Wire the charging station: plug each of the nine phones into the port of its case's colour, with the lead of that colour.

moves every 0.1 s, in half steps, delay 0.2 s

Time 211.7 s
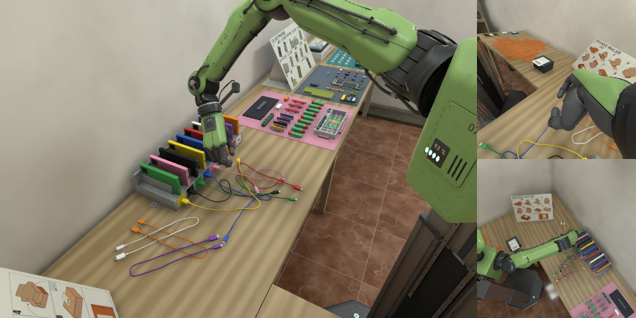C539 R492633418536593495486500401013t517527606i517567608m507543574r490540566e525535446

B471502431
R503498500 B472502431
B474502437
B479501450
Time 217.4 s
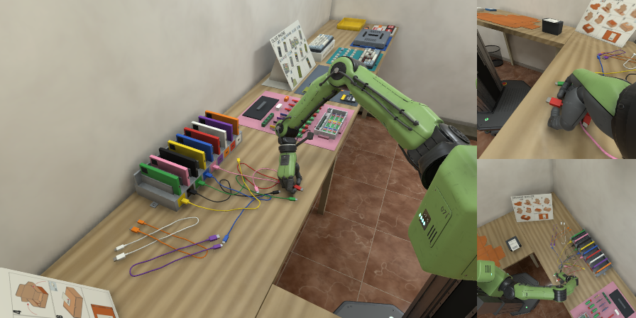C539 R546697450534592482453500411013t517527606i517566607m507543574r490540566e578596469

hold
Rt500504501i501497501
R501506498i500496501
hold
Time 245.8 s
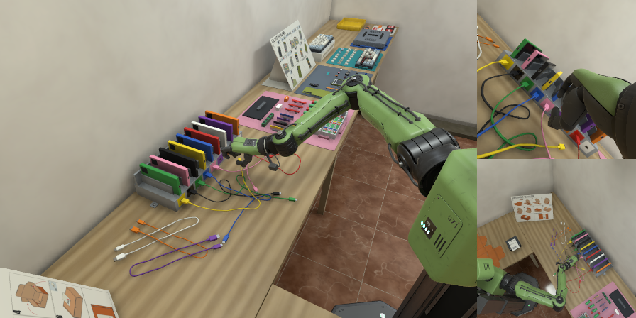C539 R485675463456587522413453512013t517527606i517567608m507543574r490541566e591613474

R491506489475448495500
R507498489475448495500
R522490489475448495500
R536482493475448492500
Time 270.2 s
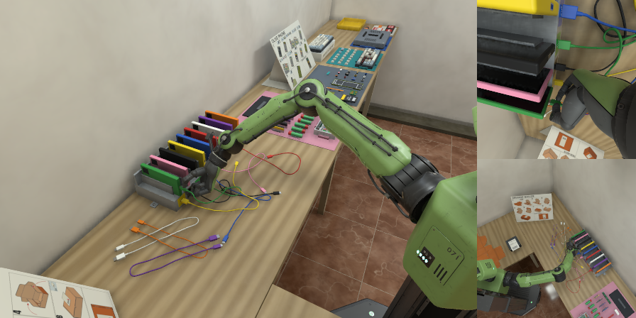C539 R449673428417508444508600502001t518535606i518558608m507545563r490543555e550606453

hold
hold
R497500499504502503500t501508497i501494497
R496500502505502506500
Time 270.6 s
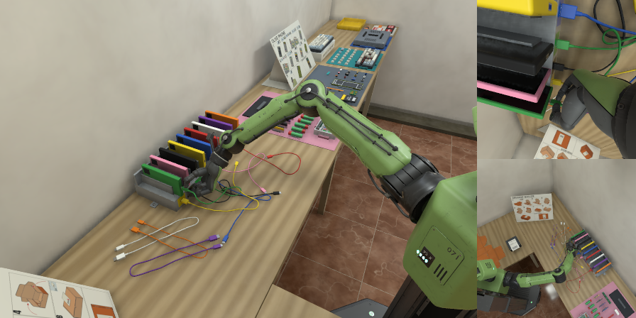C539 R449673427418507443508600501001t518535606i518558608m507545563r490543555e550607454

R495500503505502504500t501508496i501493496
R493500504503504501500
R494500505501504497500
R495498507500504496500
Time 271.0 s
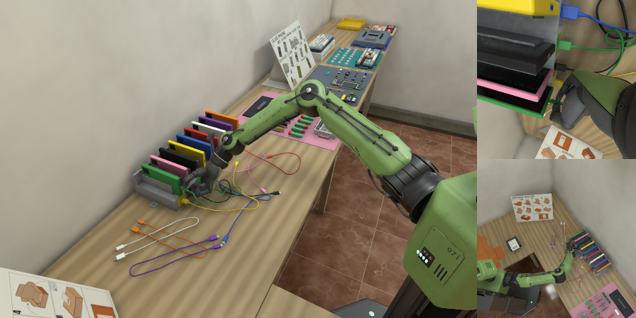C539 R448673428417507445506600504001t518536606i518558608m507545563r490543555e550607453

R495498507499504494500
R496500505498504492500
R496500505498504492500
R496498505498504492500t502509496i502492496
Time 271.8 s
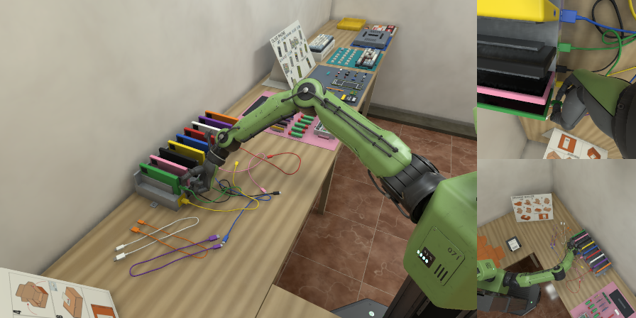C539 R447673430415512448513599501001t517536606i518559608m507545563r490543555e547605451

Rt503512493i502488493
R498500501501500502500t500504498i500496498
R500500500501498502500t500499500i500501500
R502500499502498504500t500498500i500502500
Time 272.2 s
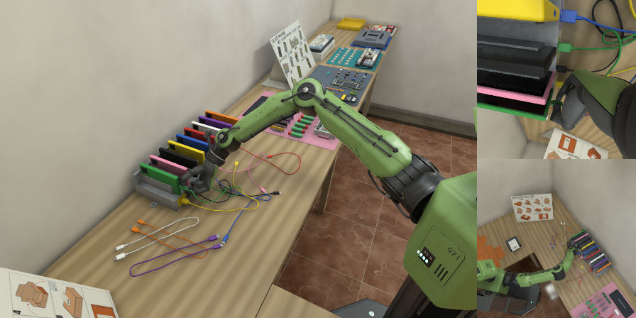C539 R447673430415512448513599502001t516536606i518559608m507545563r490543555e547605451

hold
hold
hold
R502500495501500502500m500499505r500498504
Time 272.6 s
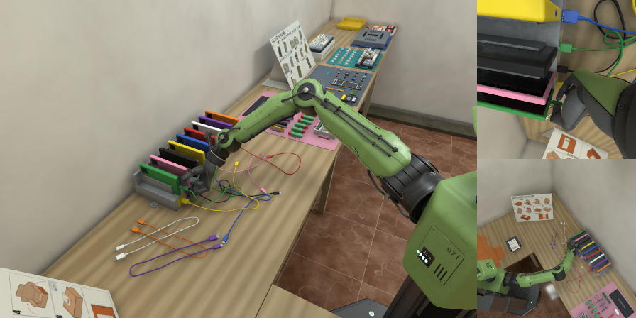C539 R447673430416511447511599502004t516534606i518560608m507545563r490543555e548605451

R500500491t501500500m500498507r500497506
R500500491504500503500m500498507r500498508
R498500492504500503500t501500500m500499505
hold
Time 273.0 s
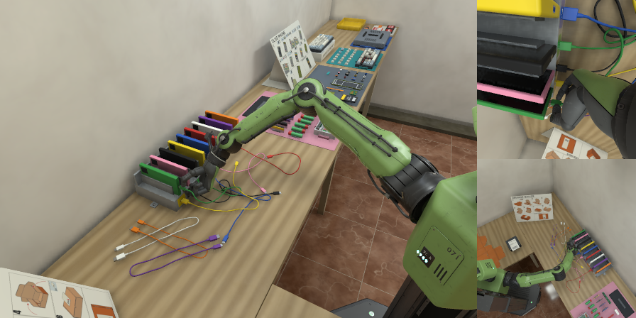C539 R447673428416510447510599503003t517534606i518561608m507543569r490540561e548605451

hold
hold
R499500498t500504500i500495500m500501503r500500502
hold
Rt500499500i500497500
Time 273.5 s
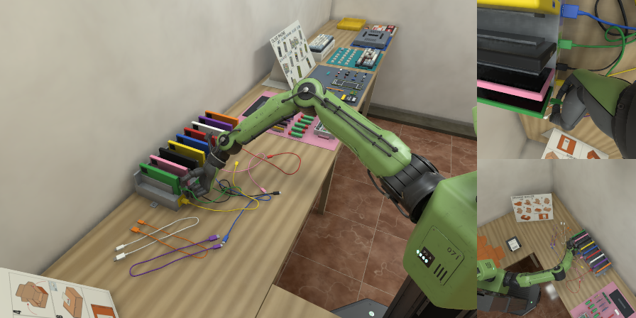C539 R447674428415510448509599504002t517534606i518560608m507543572r490541565e548604451

Rt501504497i501495496m500500499r500500499
R500500500t501510494i502490493m500500497r500500497
Rt502516491i503487491
Rt502514492m500500497r500500497
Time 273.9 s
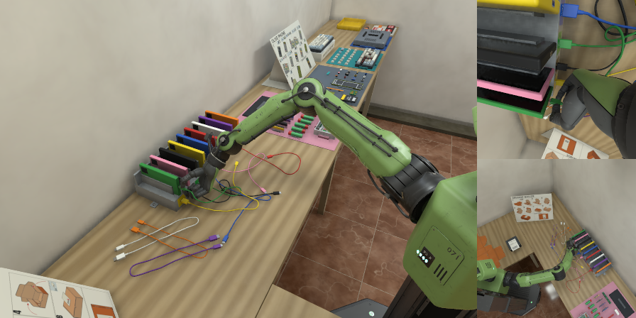C539 R447674428415510448510599504000t518535606i518557607m507544573r490541565e548604451

Rt502515493i503487493m500500497r500500497
Rm500500497
Rm500500497r500500497
Rt502514492m500500497
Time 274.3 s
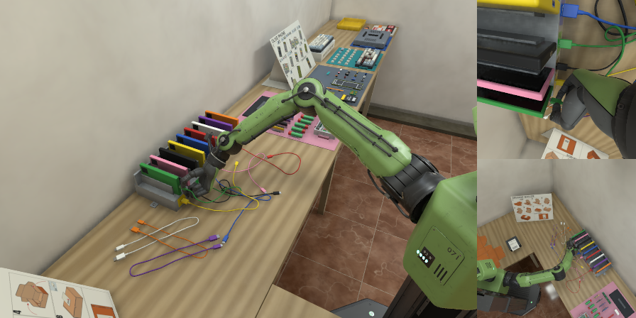C539 R447673428415510448509599504000t518536606i518557607m507544569r490541561e548604451

Rm500500497r500501497
hold
Rm500500497r500501498
hold
hold
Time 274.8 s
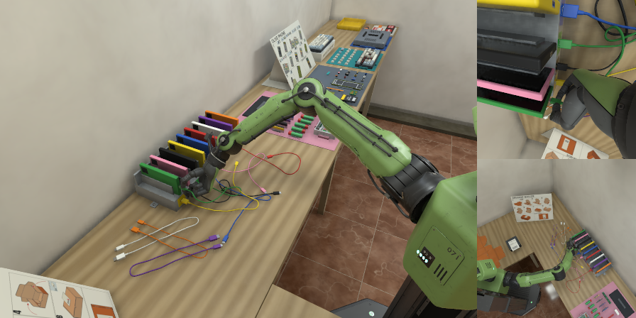C539 R447673428415510448509599504000t518536606i518557607m507544565r490542557e548604451

Rm500501499r500501499
R501502497
hold
hold
hold
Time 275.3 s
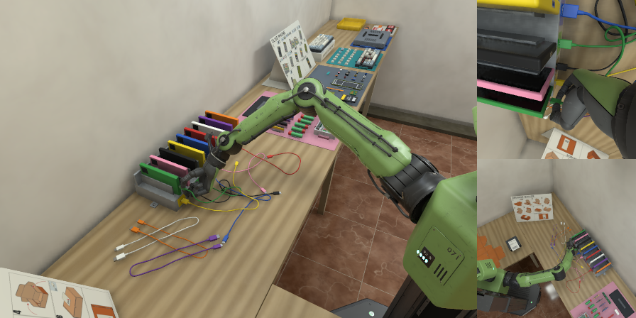C539 R447674428415510448509599504000t518536606i518557607m507545563r490543556e548604451

R500500500497500495500t503521487i504482488
R498498501494502489500t503522485i505480486
R496498502493504488500t503523484
R495500503496506488500
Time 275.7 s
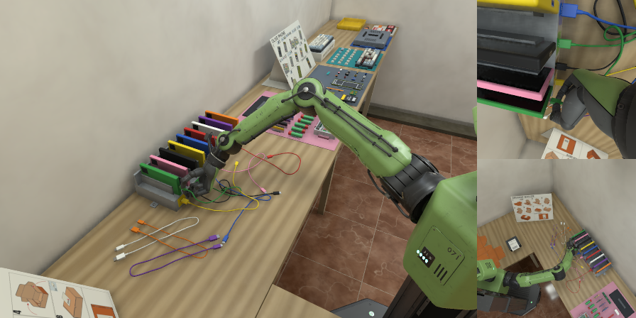C539 R447673428416512448513599503000t518536606i519557607m507545563r490543556e547604450

R493500504497506490500i505480486
R491500505497508490500
R488502507497508490500
R487502509500508491500
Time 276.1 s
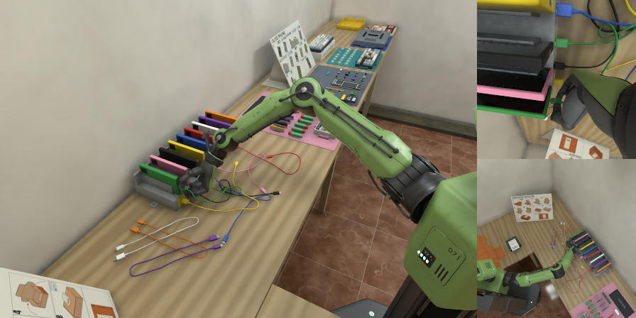C539 R446673428415517451520598499000t516537605i518557607m507545563r490543556e545602447

R487502509
hold
R489502510
hold
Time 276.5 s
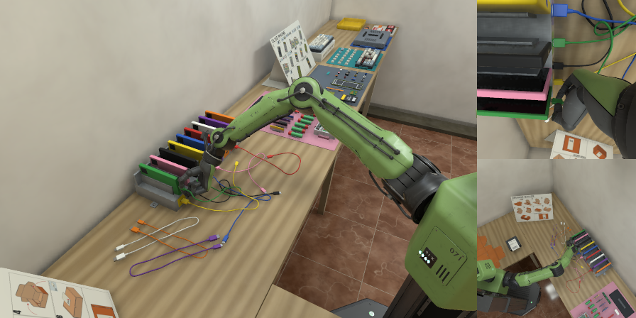C539 R445673428414520453523597498000t515537605i518557607m507545563r490543556e543601446

hold
R488502511502502499500
R486502512502504499500
R485500510t506521487i505479485
hold
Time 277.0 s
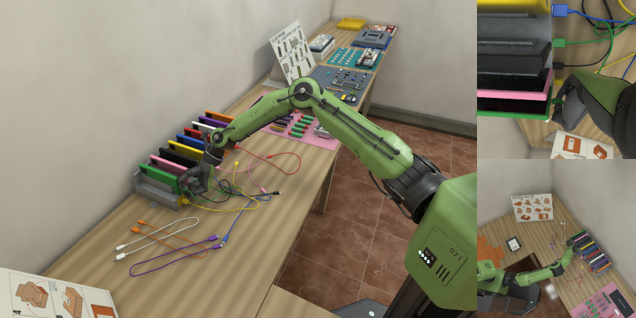C539 R444674428413521454524597498000t514538603i519557607m507545563r490543556e542601445

hold
hold
hold
R495498503t507518490i504481487m500500501
R500500500498498501500t505507497i502491494m500499505r500499504
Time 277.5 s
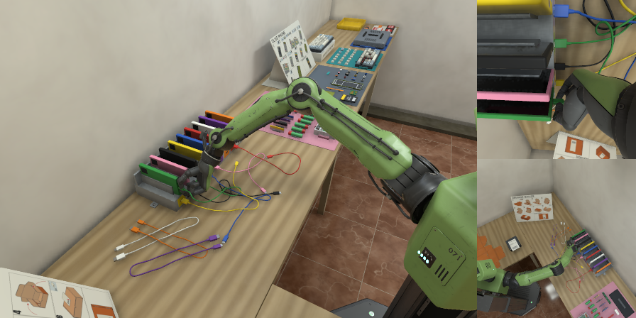C539 R444674429413521455525597498000t513538603i519557607m507545563r490543556e542601445

R502500499t504494502i499504499m499499509r500500507
R503500501498498501500t503490504i498509501m499501507r500498509
R504498503496498502500t503490504i498510501r500498508
R509496504494496501500t502493502i499507501m500500503r500498506
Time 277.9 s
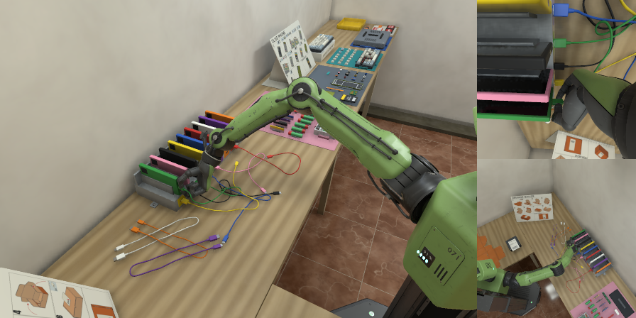C539 R445674428414520454524597497005t516533605i518561607m506544570r490542563e543601445

R517494507491492500500t501498500i500502500m500500502
R525490509486488499500t500500499r500500499
R536484517477488494500i500499500m500499501
R543478522468488487500m500499501
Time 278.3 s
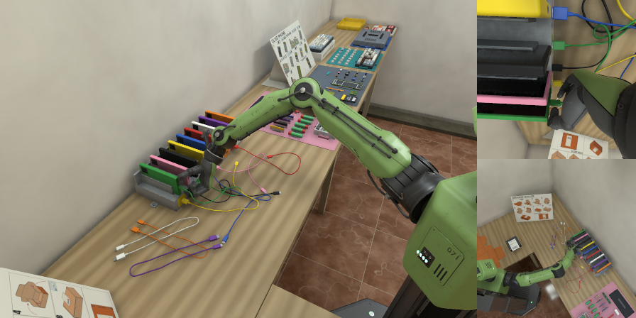C539 R448673429416517448525597492014t518527607i517567608m506545573r490540568e546603449

R542474521463498477500
R537474514460506467500
R533474512462512459500
R533478512466514457500
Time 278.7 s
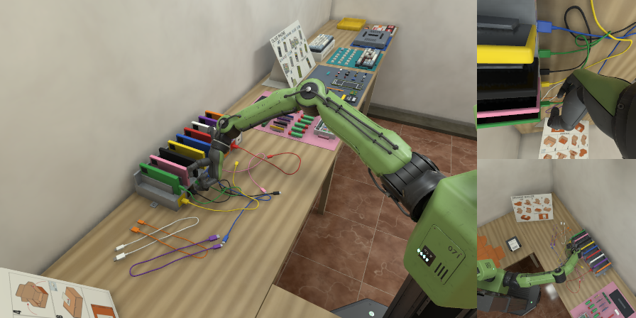C539 R456668433420516443539587469013t517527607i517567608m506544574r490540566e551607454

R536480513470516455500
R538486512473516453500
R536490513478516450500
R536494513480518449500
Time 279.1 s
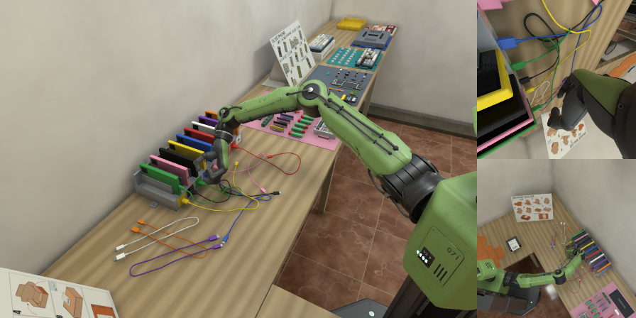C539 R464665436421529447558561447013t517527607i517567608m506544574r490540566e552608455

R536500513482520448500
R536504513486520448500
R533508512489522449500
R532512510492522450500
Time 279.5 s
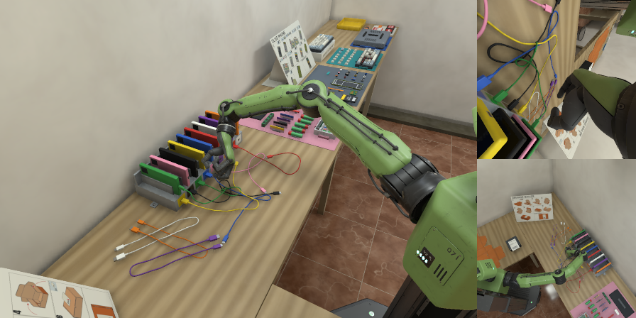C539 R471665439428551452567530432013t517527607i517567608m506544574r490540566e552608455

R531514511494522454500
R528514510495520460500
R522514507497516468500
R516512505499512476500
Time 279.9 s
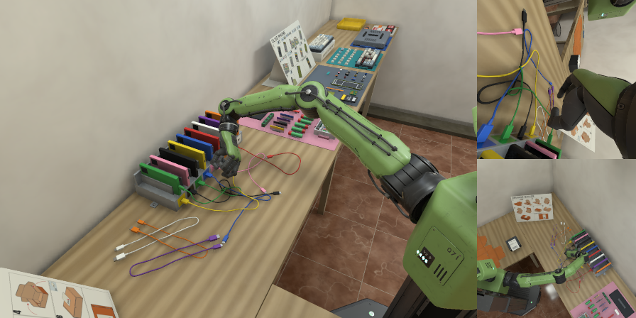C539 R478669442442570459561505421013t517527607i517567608m506544574r490540566e551609454

R508506503500506487500
hold
hold
hold
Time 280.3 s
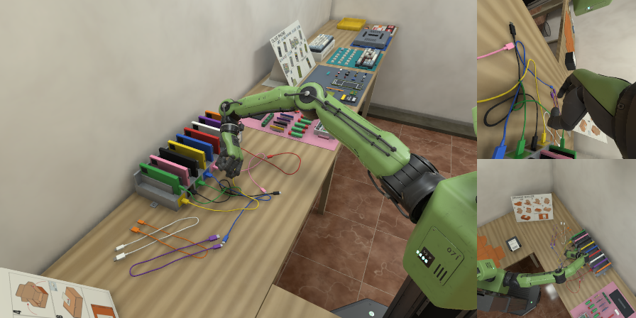C539 R480671443448576461557497418013t517527607i517567608m506544574r490540566e551610454

R500496500
R500484500e500484500
R500466500e500468500
R501452497e500456500
R501446497e500454500
R502450499e500454500
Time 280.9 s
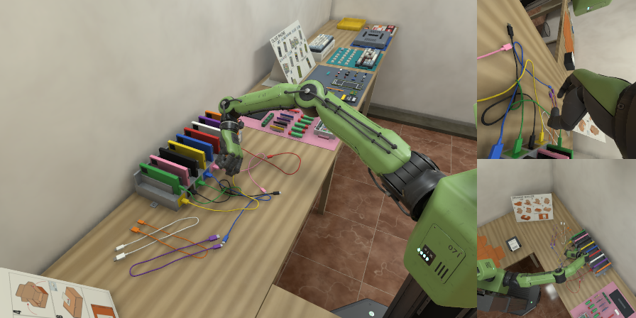C539 R480666443448576461557497418013t517527607i517567608m506544574r490540566e551604454

R502454499e500454500
R502454499e500454500
R502456499e500456500
R502468499e501460502
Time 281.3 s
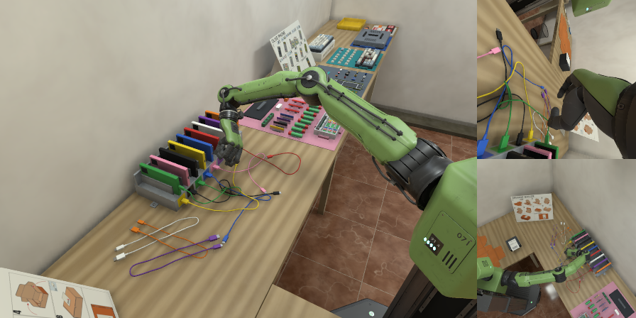C539 R480655443448576461557497418013t517527607i517567608m506544574r490540566e551594454

R502484499
R500496500
hold
hold
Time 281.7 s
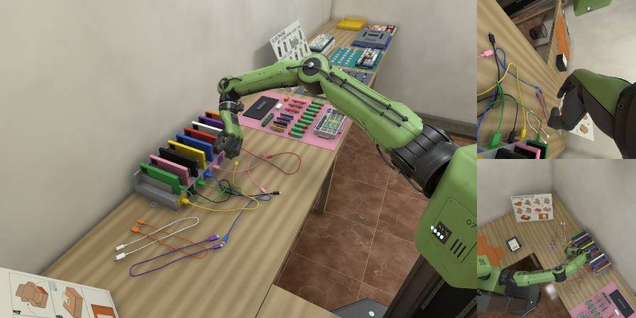C539 R481650443448576461557497418013t517527607i517567608m506544574r490540566e551589454

hold
R508502503498506492500
R514508506497512481500
R523516508495520469500
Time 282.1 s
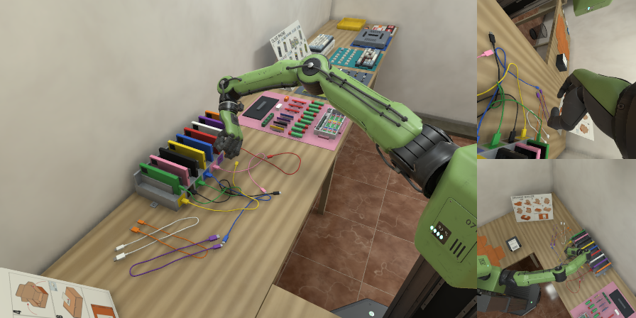C539 R480650443448576461557497418013t517527607i517567608m506544574r490540566e551589454

R526520511496524462500
R531524511497528456500
R531526511498528454500
R531530511500530453500
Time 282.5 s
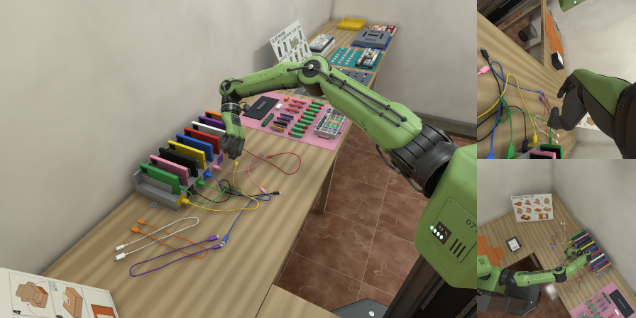C539 R487655445464587466539481410013t517527607i517567608m506544574r490540566e551591455

R532534513501530454500
R532538513501532454500
R531540511504534455500
R529544512504534457500
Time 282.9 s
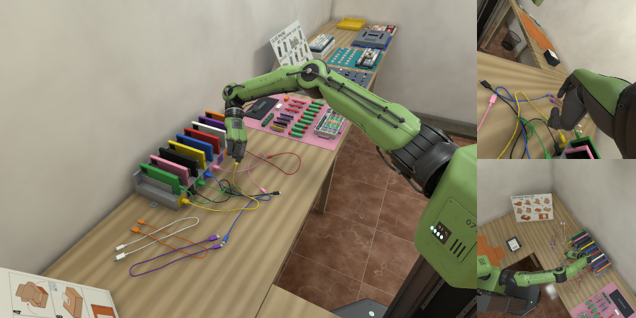C539 R493661448485594471514473405013t517527607i517567608m506544574r490540566e551594456

R529546512504534457500
R529548512505536459500
R528550510506538461500
R529554512507540462500
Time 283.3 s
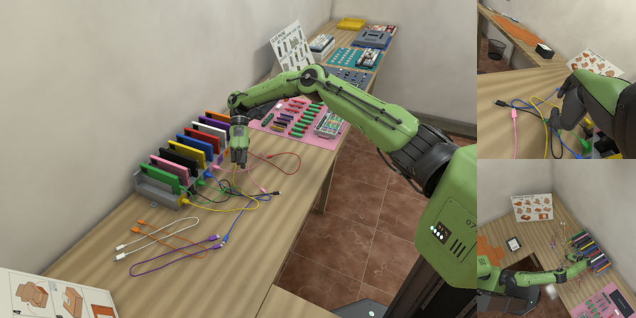C539 R500670451508596474482476405013t517527607i517567608m506544574r490540566e552598457

R529554512505540463500
R525550509507536469500
R523546508507534474500
R517538507505528479500
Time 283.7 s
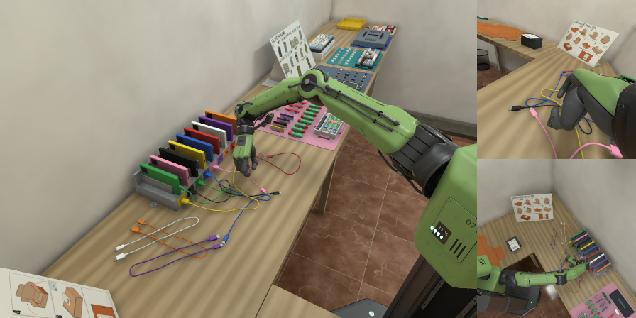C539 R507681453527592473451489413013t517527607i517567608m506544574r490540566e554602459

R514530504504520486500
R506516503503510494500
R501506502503504496500
hold
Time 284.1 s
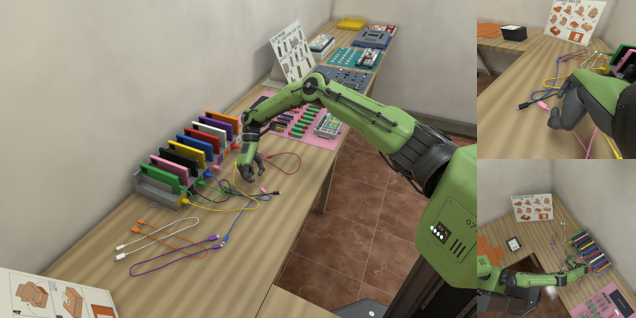C539 R511689454534589471435500424013t517527607i517567608m506544574r490540566e556604460

hold
R500498500
hold
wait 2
R507506492497502499500
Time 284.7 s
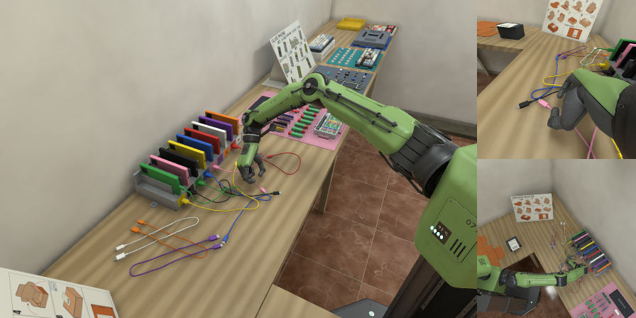C539 R511689454535589471435501424013t517527607i517567608m506544574r490540566e556604459

R513514486496504497500
R518520482494506497500
R517520480494508497500
R517520480
R514518484496504497500
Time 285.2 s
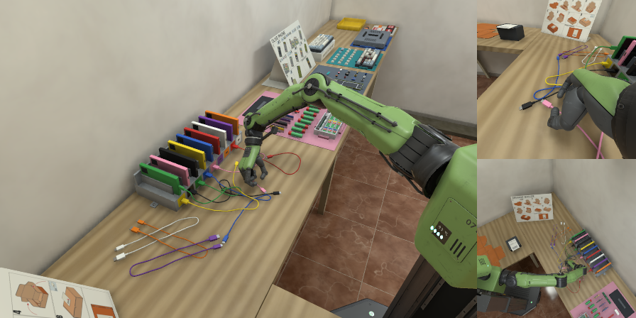C539 R513692451535588467433499426013t517527607i517567608m506544574r490540566e558605461

R511516487499504498500
R508516489
R503512494503502501500
R501510497
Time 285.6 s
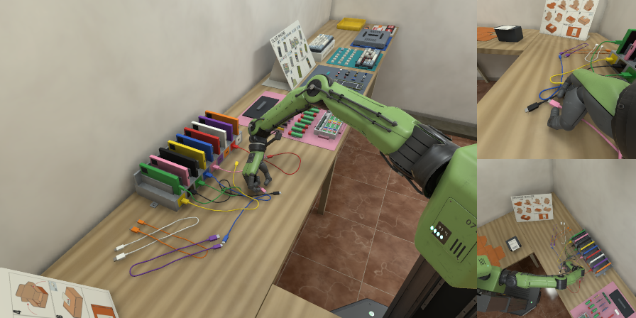C539 R516695448536586464430499428013t517527607i517567608m506544574r490540566e560607462

R500508500504502503500
R500508500
R502508499
hold
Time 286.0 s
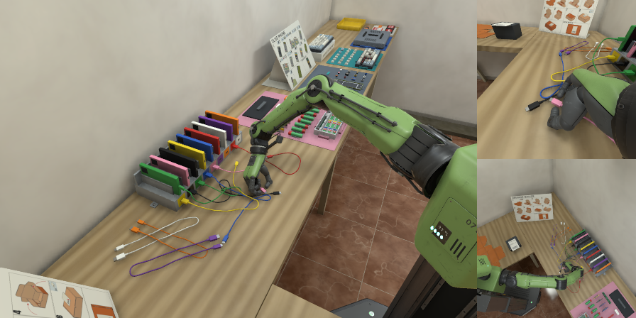C539 R516697448534587465430499429013t518527606i517567608m506544574r490540566e560607462

hold
Rt499508501i500492501
R502508499t499506499i500496499
Rt500513495i502488494m500500498r500500497
Rt502519490i504482489m500500497
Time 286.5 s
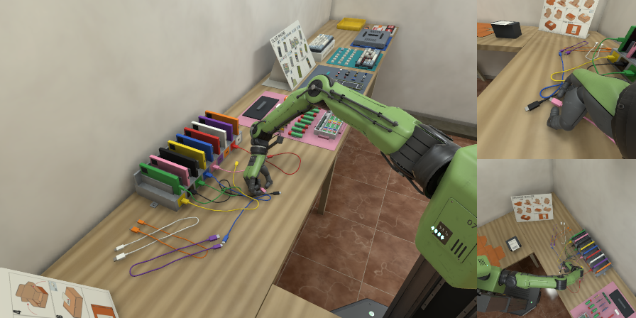C539 R516697447534588466430499429009t518530606i518564608m506544574r490540566e560607462

Rt502519490i504482489m500500497r500500497
Ri504482491m500500497r500500497
Rt502518490i504481490m500500497r500500497
Rt502518489i504480489m500500497r500500497
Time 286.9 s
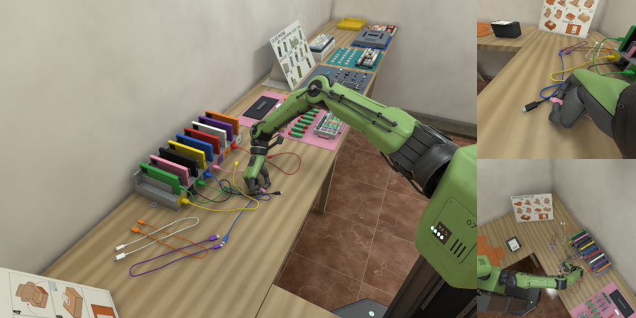C539 R516698447534588466430499429001t519537604i518561605m506544571r490540563e560607462

R503506501t502519488m500500497r500501497
R503506501t502520487i505479487m500500497
R503504501i504479487m500500497r500501497
R503502501
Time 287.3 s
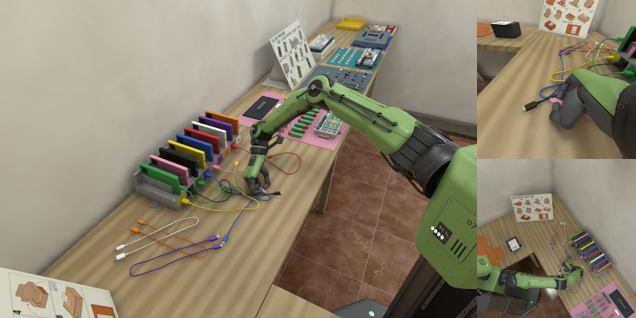C539 R516697447534588466430499429000t519537605i519560606m506544567r490541559e560607462

R503498501498498496500m500501498r500501498
R504492500
R508488494495496494500
R511482487491494491500t501516490i503482490m500501498r500501499
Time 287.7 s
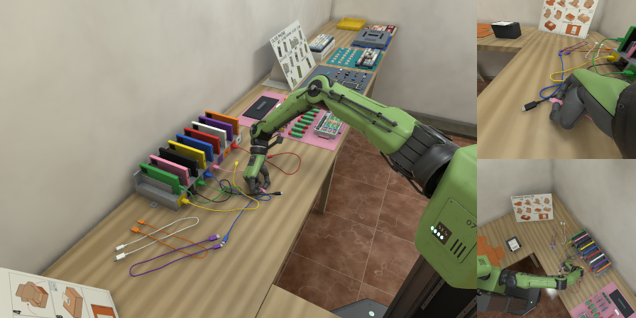C539 R516697448535587465430499429000t519537606i519560607m506544564r490542556e560607462

R512478485489494488500t500512493i502486493m500501497r500501498
R514472484488492486500t500508495i501490495
R515472485489492488500t500506497i501492496r500501499
R512476489490494489500t500505497i501493496m500500501r500501501
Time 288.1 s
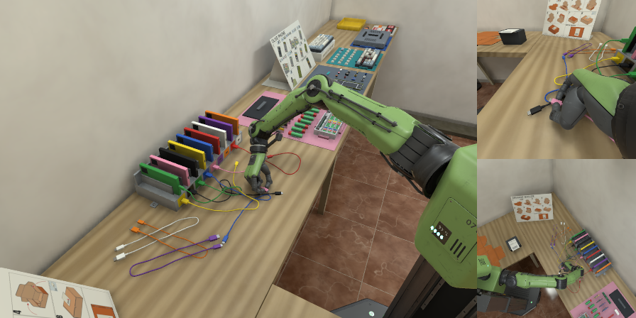C539 R518693445542582461433499426001t518537606i518559608m506546561r490543555e559606461

R508486494i501494497r500500501
hold
Rt500505497m500499501
hold
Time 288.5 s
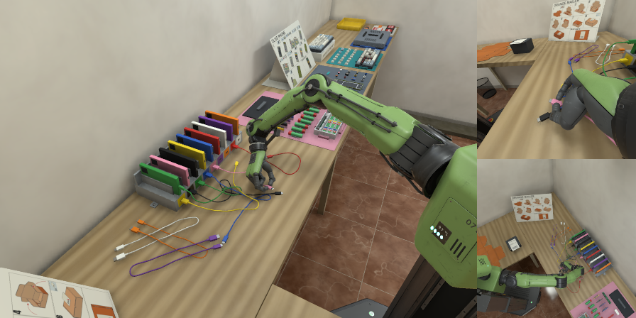C539 R521689443548577458435499424001t518536606i518559608m506546562r490544555e558605460

R503498496498500501500
R514496484489496501500
R524492469481494503500
R535488455473492505500
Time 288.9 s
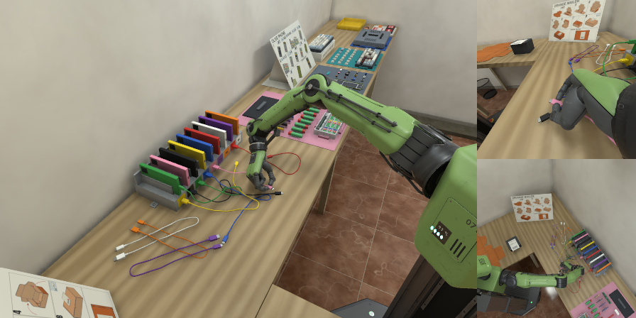C539 R521689443548577457436498424001t518536606i518559608m506545562r490543555e559606461

R540484447469490505500i501495497
R543482441467488506500
R543480439467486506500
R541478440468486508500
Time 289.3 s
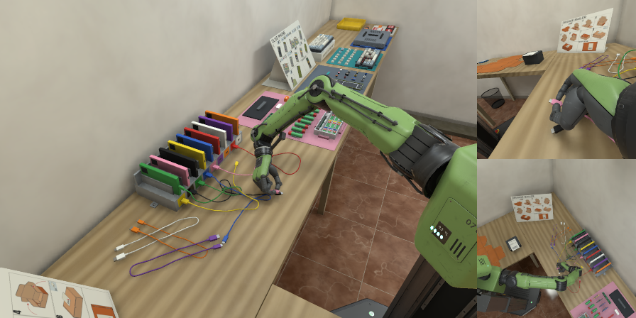C539 R528686433549569446441481421001t518536606i518559608m506545562r490543555e564609463

R536476445470488507500
R529478453476490506500
R522482464482492505500
R514490479490494503500
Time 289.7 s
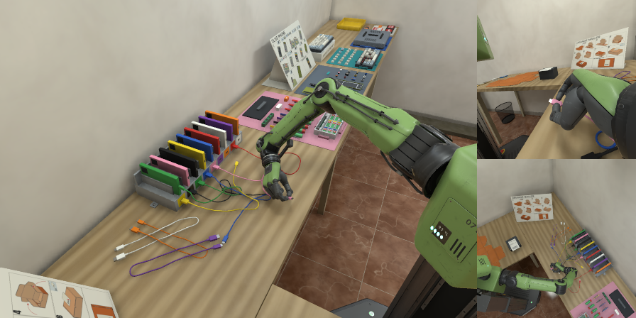C539 R536681421551558437450461423001t518536606i518559608m506545562r490543555e568612465

hold
hold
hold
hold
